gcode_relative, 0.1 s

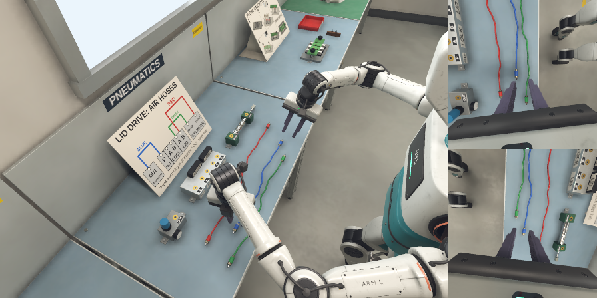R 511 -191 144, 22 -4 -97, 97 -7 22, 34. L 549 231 111, -6 -8 -99, -99 -8 7, 34. Base. Camera 354 599 932, 34 -57 -75, -89 -44 -7

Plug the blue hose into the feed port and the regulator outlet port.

T1 G91 G1 X6.3 Y-7.5 Z-13.5 A-2.8 B2.2 C-0.4 S33.7
T2 G91 G1 X3.0 Y-4.2 Z-6.5 A4.0 B0.0 C-0.9 S33.9
